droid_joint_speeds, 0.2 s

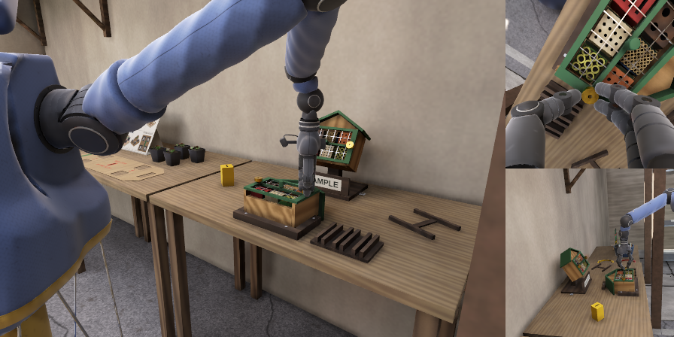R joints 35 124 -48 125 -68 18 106, 333 -728 133, 0 0 -100, 100 -1 0, 21, tips 0 -25 176, 15 18 177, -15 19 178. Torso joints 590. Base. Camera -648 -688 480, 95 12 -28, 13 -99 -1

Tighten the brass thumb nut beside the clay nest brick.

[-0.01, 0.04, 0.09, -0.01, -0.05, 0.08, -0.01, 0.77, 0.000, -0.011, 0.000, 0.000, 0.043, 0.003, 0.000, 0.028, 0.000, 0.001, 0.000, 0.000, 0.00]
